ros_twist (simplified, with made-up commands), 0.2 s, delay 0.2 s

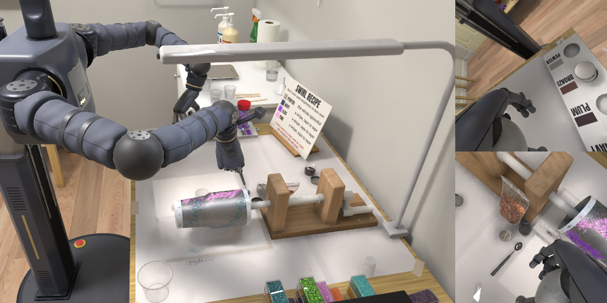R 556 -74 148, -1 77 -64, 27 -61 -74, 32, tips 15 15 125, 15 79 126, 6 44 74, -10 40 66, -21 38 60. L 425 199 110, 32 -6 -94, 89 37 28, 56, tips 16 -11 124, 24 -82 126, 6 -83 126, -10 -40 66, -22 -39 60. Base. Camera 458 -1022 811, 7 83 -56, 100 -6 3

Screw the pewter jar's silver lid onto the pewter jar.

right_twist: {linear: {x: 0.065, y: -0.045, z: -0.096}, angular: {x: -0.80, y: -0.09, z: -0.46}}
right_gripper: {position: 0.032}
right_thumb: {thumb_x: 0.000, thumb_y: 0.000, thumb_z: 0.000}
right_index: {index_x: 0.000, index_y: 0.000, index_z: 0.000}
right_middle: {middle_x: 0.000, middle_y: 0.000, middle_z: 0.000}
right_ring: {ring_x: 0.000, ring_y: 0.000, ring_z: 0.000}
right_little: {little_x: 0.000, little_y: 0.000, little_z: 0.000}
left_twist: {linear: {x: 0.000, y: 0.000, z: 0.000}, angular: {x: 0.00, y: 0.00, z: 0.00}}
left_gripper: {position: 0.057}
left_thumb: {thumb_x: 0.000, thumb_y: 0.000, thumb_z: 0.000}
left_index: {index_x: 0.000, index_y: 0.000, index_z: 0.000}
left_middle: {middle_x: 0.000, middle_y: 0.000, middle_z: 0.000}
left_ring: {ring_x: 0.000, ring_y: 0.000, ring_z: 0.000}
left_little: {little_x: 0.000, little_y: 0.000, little_z: 0.000}
cmd_vel: {linear: {x: 0.000, y: 0.000}, angular: {z: 0.00}}
